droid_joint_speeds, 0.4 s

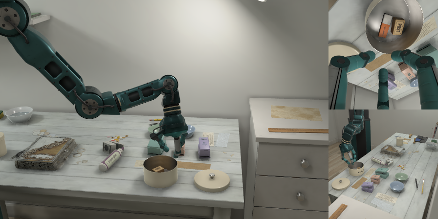R joints 22 28 76 -25 -100 -93, 514 -181 123, 16 22 -96, 36 90 26, 33, tips 0 -25 153, 22 13 152, -21 12 152. Torso joints 735. Camera -191 -1122 749, 54 76 -37, 81 -59 -3

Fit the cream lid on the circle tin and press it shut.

[0.01, 0.21, -0.19, -0.07, 0.35, -0.62, 0.77, 0.000, 0.000, 0.000, 0.000, 0.000, 0.000, 0.000, 0.000, 0.000, 0.000]
